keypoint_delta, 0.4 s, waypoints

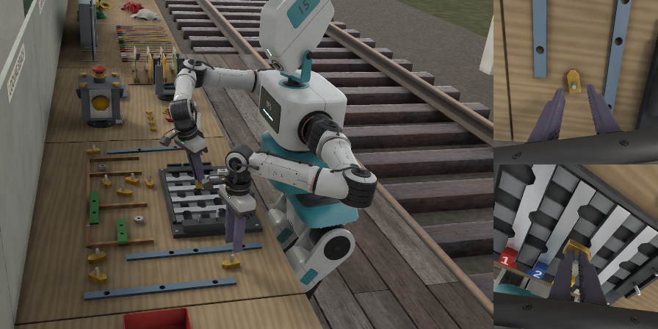R -94 862 1630, 23 95 18, -60 -1 80, 11. L 26 878 1283, 0 100 0, -45 0 89, 38. Base. Camera 953, 3 44 90, 100 -7 0

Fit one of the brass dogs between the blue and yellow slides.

R499508501493500506506500489 L500505499499499499500499499 B500500500
